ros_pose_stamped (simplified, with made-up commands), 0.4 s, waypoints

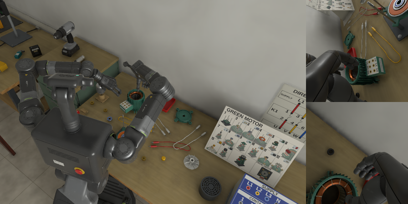R 605 -78 146, -22 6 -97, 94 -24 -23, 47, tips 15 16 124, 21 78 126, 4 78 125, -12 79 122, -27 81 109. L 464 63 189, 36 -2 -93, 6 100 0, 82, tips 15 2 125, 23 -96 126, 6 -95 125, -10 -40 66, -21 -39 60. Base. Camera -408 -444 1225, 64 18 -75, 32 -95 5
right_pose: {position: {x: 0.6047, y: -0.0781, z: 0.1459}, orientation: {x: -0.785, y: -0.608, z: 0.070, w: 0.094}}
right_gripper: {position: 0.0471}
right_thumb: {thumb_x: 0.0151, thumb_y: 0.0158, thumb_z: 0.1240}
right_index: {index_x: 0.0210, index_y: 0.0778, index_z: 0.1255}
right_middle: {middle_x: 0.0039, middle_y: 0.0781, middle_z: 0.1251}
right_ring: {ring_x: -0.0122, ring_y: 0.0792, ring_z: 0.1216}
right_little: {little_x: -0.0274, little_y: 0.0807, little_z: 0.1093}
left_pose: {position: {x: 0.4641, y: 0.0633, z: 0.1891}, orientation: {x: 0.028, y: 0.983, z: -0.004, w: 0.184}}
left_gripper: {position: 0.0819}
left_thumb: {thumb_x: 0.0147, thumb_y: 0.0016, thumb_z: 0.1247}
left_index: {index_x: 0.0234, index_y: -0.0955, index_z: 0.1258}
left_middle: {middle_x: 0.0064, middle_y: -0.0949, middle_z: 0.1254}
left_ring: {ring_x: -0.0097, ring_y: -0.0404, ring_z: 0.0661}
left_little: {little_x: -0.0212, little_y: -0.0391, little_z: 0.0597}
base: {forward: 0.0000, left: 0.0000, turn_left: 0.000}

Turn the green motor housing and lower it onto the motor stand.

right_pose: {position: {x: 0.6061, y: -0.0793, z: 0.1373}, orientation: {x: -0.808, y: -0.576, z: 0.072, w: 0.100}}
right_thumb: {thumb_x: 0.0152, thumb_y: 0.0156, thumb_z: 0.1240}
right_index: {index_x: 0.0209, index_y: 0.0780, index_z: 0.1255}
right_middle: {middle_x: 0.0039, middle_y: 0.0779, middle_z: 0.1251}
right_ring: {ring_x: -0.0122, ring_y: 0.0790, ring_z: 0.1216}
left_pose: {position: {x: 0.4821, y: -0.0156, z: 0.1184}, orientation: {x: 0.226, y: 0.939, z: -0.061, w: 0.253}}
left_gripper: {position: 0.0831}
left_thumb: {thumb_x: 0.0148, thumb_y: 0.0019, thumb_z: 0.1246}
left_middle: {middle_x: 0.0065, middle_y: -0.0951, middle_z: 0.1254}
left_ring: {ring_x: -0.0097, ring_y: -0.0404, ring_z: 0.0665}
left_little: {little_x: -0.0206, little_y: -0.0387, little_z: 0.0601}
base: {forward: 0.0002, left: 0.0001, turn_left: 0.000}
